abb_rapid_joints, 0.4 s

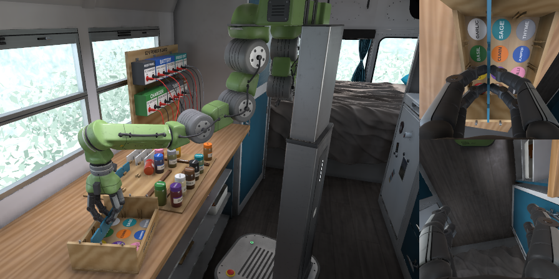R joints 80 -17 78 56 111 158 29, 150 -593 170, 0 0 -100, 100 2 0, 126, tips 18 -74 147, 18 74 147, -18 74 147, -18 -74 147. L joints 65 13 50 39 135 127 96, 292 661 96, 0 0 -100, -90 -44 0, 0, tips 18 6 147, 18 -9 147, -18 -8 146, -18 7 146. Torso joints 705. Base. Camera -350 1139 634, 48 -79 -37, -85 -52 0
T_ROB_R: MoveAbsJ [80.1,-17.3,77.6,56.2,110.8,158.5,29.4], vmax, fine, tool0;
T_ROB_R: g_MoveTo 126.1;
T_ROB_R: Set_thumb [18.4,-73.9,146.7];
T_ROB_R: Set_index [18.4,73.7,146.7];
T_ROB_R: Set_middle [-18.4,73.7,146.7];
T_ROB_R: Set_ring [-18.4,-73.7,146.7];
T_ROB_L: MoveAbsJ [65.5,12.6,50.3,38.7,135.2,126.6,95.8], vmax, fine, tool0;
T_ROB_L: g_MoveTo 0.0;
T_ROB_L: Set_thumb [18.4,6.2,146.9];
T_ROB_L: Set_index [18.4,-8.6,147.1];
T_ROB_L: Set_middle [-18.4,-8.0,145.9];
T_ROB_L: Set_ring [-18.4,6.9,145.6];
Set_torso [704.8];
Set_base [0.0,0.0,0.0];

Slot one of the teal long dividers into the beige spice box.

T_ROB_R: Set_ring [-18.4,-73.6,146.7];
T_ROB_L: MoveAbsJ [65.6,13.6,44.4,39.7,139.1,120.3,99.5], vmax, fine, tool0;
T_ROB_L: Set_thumb [18.4,-12.8,136.9];
T_ROB_L: Set_index [18.4,20.4,130.2];
T_ROB_L: Set_middle [-18.4,16.8,131.8];
T_ROB_L: Set_ring [-18.4,-16.2,132.6];
Set_base [0.0,0.1,0.0];
